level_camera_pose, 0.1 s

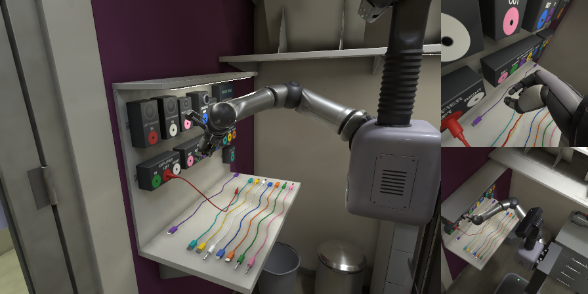R -86 287 813, -55 84 -2, 21 16 96, 0, tips 13 30 103, 14 49 104, 6 36 62, -8 34 55. Base. Camera 534, -1 30 96, 100 4 0
R479572453445584498521516596000t500500500i500500500m500500500r500500500 B500500500

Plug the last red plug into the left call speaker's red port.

R484577458456590500506503600008t499495501i499505501
